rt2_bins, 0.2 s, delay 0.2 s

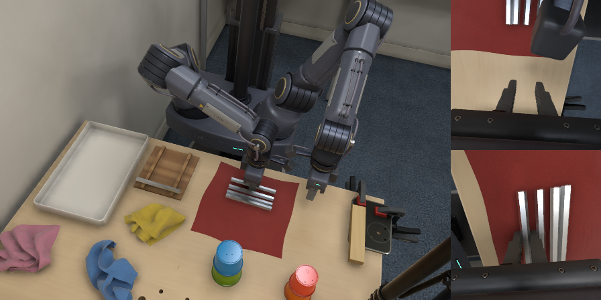R 352 156 14, 0 0 -100, 100 0 0, 13. L 370 321 91, 0 0 -100, -100 1 0, 30. Base. Camera 1049 234 988, -63 -16 -76, -31 95 6

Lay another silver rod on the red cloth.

0 130 127 128 128 128 128 237 128 128 128 128 128 128 187 128 128 128
